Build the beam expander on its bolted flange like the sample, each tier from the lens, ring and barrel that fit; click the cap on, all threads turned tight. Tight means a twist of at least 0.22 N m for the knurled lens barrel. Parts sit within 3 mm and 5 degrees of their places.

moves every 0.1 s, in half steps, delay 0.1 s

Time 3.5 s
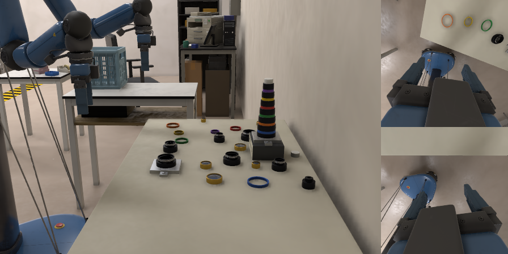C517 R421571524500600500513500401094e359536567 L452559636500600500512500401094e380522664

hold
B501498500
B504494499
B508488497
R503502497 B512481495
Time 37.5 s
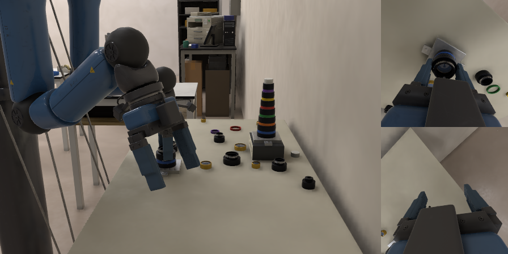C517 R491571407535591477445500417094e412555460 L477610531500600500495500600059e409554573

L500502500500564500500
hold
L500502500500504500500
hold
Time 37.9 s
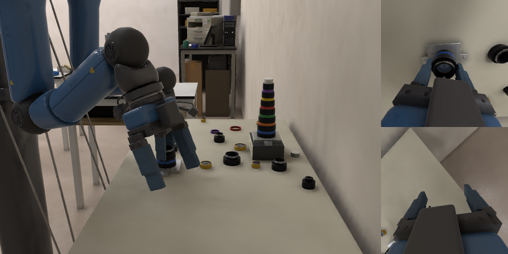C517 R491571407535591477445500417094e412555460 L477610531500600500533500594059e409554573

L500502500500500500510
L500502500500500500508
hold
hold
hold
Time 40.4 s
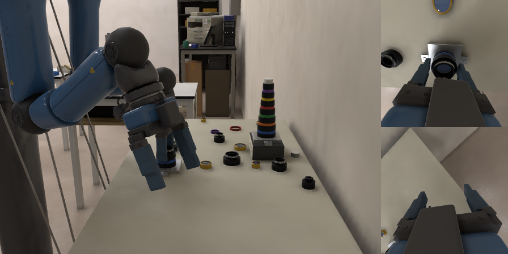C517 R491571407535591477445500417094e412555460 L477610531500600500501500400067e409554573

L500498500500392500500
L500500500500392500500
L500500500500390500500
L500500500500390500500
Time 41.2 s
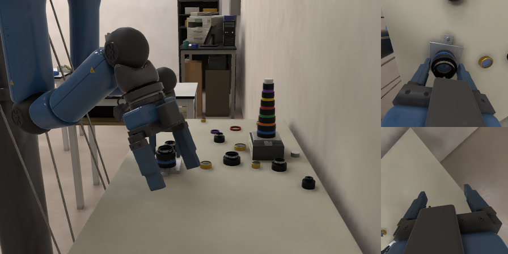C517 R491571407535591477445500417094e412555460 L477610531500600500599500512067e410554573

L500498500500392500500
L500498500500398500500
L500500500500438500500
L498500499500480500500
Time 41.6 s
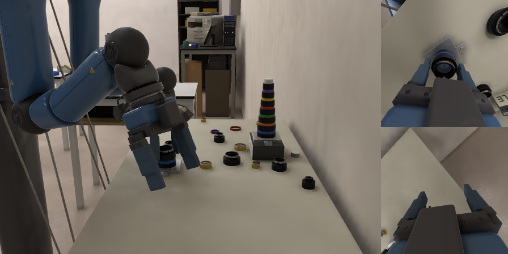C517 R491571407535591477445500417094e412555460 L477610531500600500570500572067e410554573

hold
L500500500500500500484
hold
hold
hold
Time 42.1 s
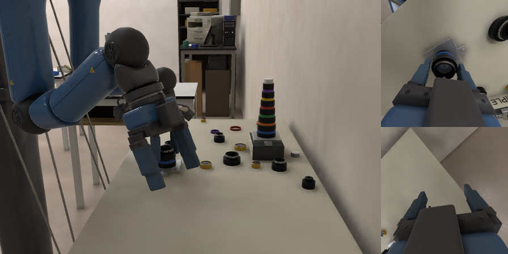C517 R491571407535591477445500417094e412555460 L477610531500600500569500573061e410554573

hold
hold
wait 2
L500500500500548500500
L500500500500594500500
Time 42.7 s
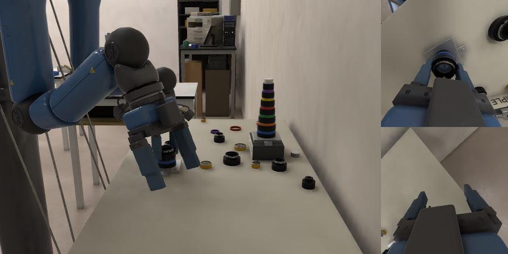C517 R491571407535591477445500417094e412555460 L477610531500600500579500562059e410554573

L500500500500606500500
L500500500500608500500
L500498500500608500500
L500498500500608500500
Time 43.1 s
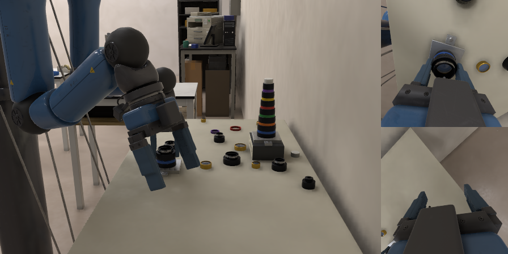C517 R491571407535591477445500417094e412555460 L477610531500600500599500484059e409554573

L500498500500610500500
L500498500500610500500
L500498500499608502500
L500498500499608502500
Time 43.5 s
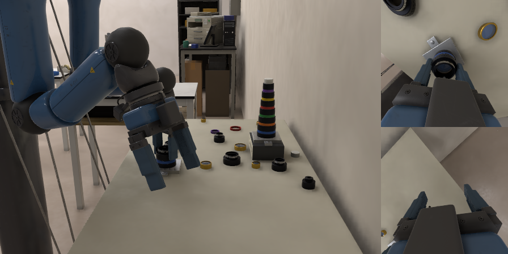C517 R491571407535591477445500417094e412555460 L477610531500600500554500416059e409554573

L500498500500608500500
L500498500500608500500
L500498500500608500500
L501498498500608500500
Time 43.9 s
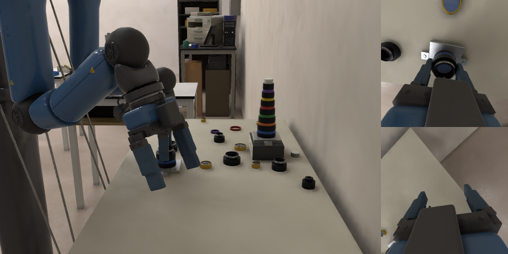C517 R491571407535591477445500417094e412555460 L477610531500600500473500404059e409554573

L501498498500608500500
L501498498500610500500
L501498498500610500500
L501498498500608500500
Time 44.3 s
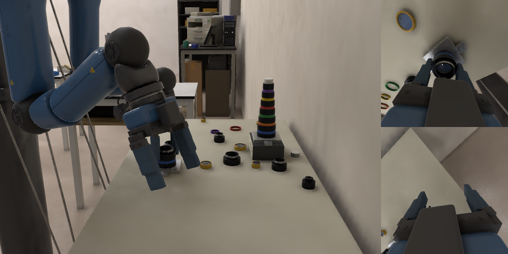C517 R491571407535591477445500417094e412555460 L477610532500600500410500456059e409554573

L501498498500608500500
L501498498500608500500
L501498498500608500500
L501498498500610500500
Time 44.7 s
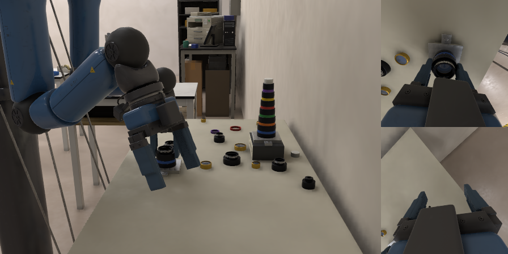C517 R491571407535591477445500417094e412555460 L477610532500600500407500536059e409554573

L501498498500610500500
L501498498500608500500
L501498498500608500500
L501498498500608500500
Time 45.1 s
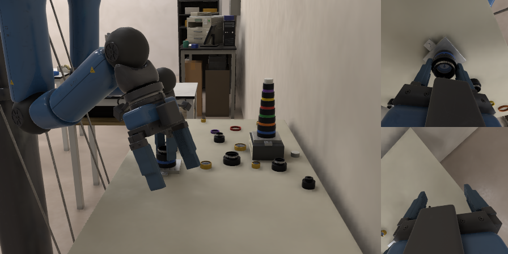C517 R491571407535591477445500417094e412555460 L477610531500600500465500594059e409554573

L500498500500608500500
L498498499500602500510
L500498500500562500508
L500498500500520500500
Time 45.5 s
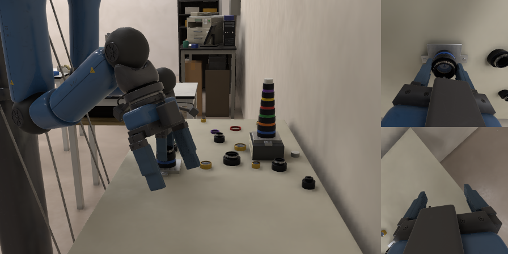C517 R491571407535591477445500417094e412555460 L477610531500600500532500595059e409554573

hold
hold
hold
L498500499500492500500
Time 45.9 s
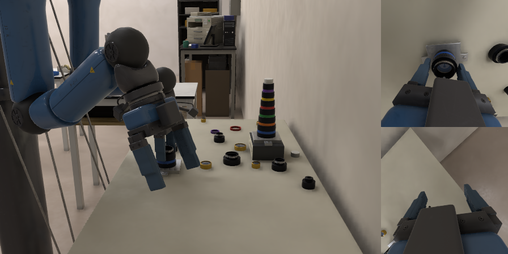C517 R491571407535591477445500417094e412555460 L478610531500600500533500594067e409554573

L498500499500454500500
L500498500500412500500
L500498500500394500500
L500500500500392500500
